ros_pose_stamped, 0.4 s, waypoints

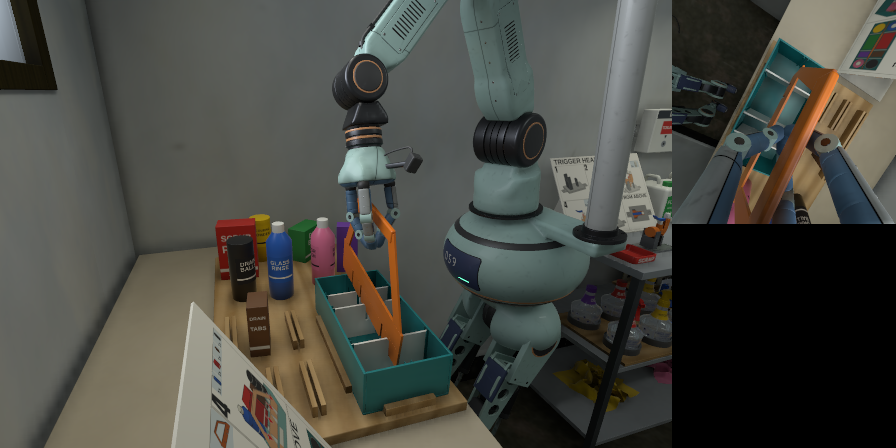R 395 193 225, -1 27 -96, 100 -1 -1, 0, tips 0 -8 147, 7 4 147, -6 3 147. Base. Camera 616 726 455, -27 -90 -33, -96 29 0
pose: {position: {x: 0.3953, y: 0.1934, z: 0.2254}, orientation: {x: -0.704, y: -0.697, z: -0.094, w: 0.102}}
gripper: {position: 0.0000}
thumb: {thumb_x: 0.0000, thumb_y: -0.0079, thumb_z: 0.1469}
index: {index_x: 0.0066, index_y: 0.0036, index_z: 0.1475}
middle: {middle_x: -0.0060, middle_y: 0.0034, middle_z: 0.1475}
base: {forward: 0.0000, left: 0.0000, turn_left: 0.000}

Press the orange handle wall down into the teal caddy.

pose: {position: {x: 0.3953, y: 0.1934, z: 0.2254}, orientation: {x: -0.704, y: -0.697, z: -0.093, w: 0.102}}
gripper: {position: 0.0285}
thumb: {thumb_x: 0.0000, thumb_y: -0.0229, thumb_z: 0.1465}
index: {index_x: 0.0190, index_y: 0.0108, index_z: 0.1462}
middle: {middle_x: -0.0192, middle_y: 0.0115, middle_z: 0.1462}
base: {forward: 0.0002, left: 0.0001, turn_left: 0.000}
